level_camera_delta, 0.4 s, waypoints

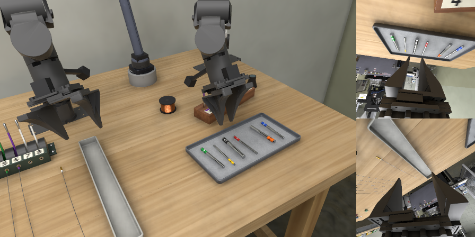R -220 343 468, 28 88 -39, 96 -26 11, 75. L 91 389 547, 27 83 -48, 89 -2 46, 27. Camera 1309, -3 57 82, 100 5 0

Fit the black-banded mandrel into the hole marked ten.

R500500500 L503553490498497500500
